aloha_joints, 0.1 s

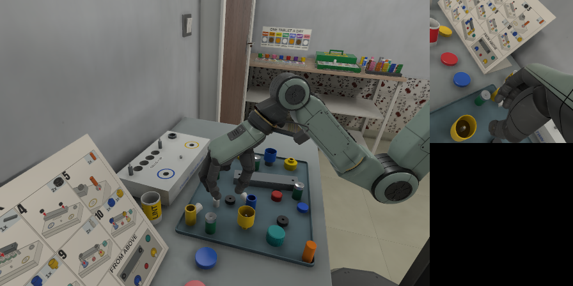R joints -4 14 119 9 -97 -12, 600 91 900, 0 0 -100, 94 34 0, 35, tips 20 29 149, 31 83 150, 8 83 150, -13 48 80. Torso joints 594. Base. Camera 581 572 1291, 10 -87 -49, -99 -13 4
[-0.075, 0.248, 2.076, 0.164, -1.691, -0.201, 0.30, 0.020, 0.029, 0.149, 0.031, 0.083, 0.150, 0.008, 0.083, 0.150, -0.013, 0.048, 0.080, 0.594, 0.000, 0.000, 0.000]

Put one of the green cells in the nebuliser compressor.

[-0.074, 0.277, 2.021, 0.237, -1.683, -0.296, 0.31, 0.020, 0.029, 0.149, 0.031, 0.083, 0.150, 0.008, 0.083, 0.150, -0.013, 0.049, 0.080, 0.594, 0.000, 0.000, 0.000]
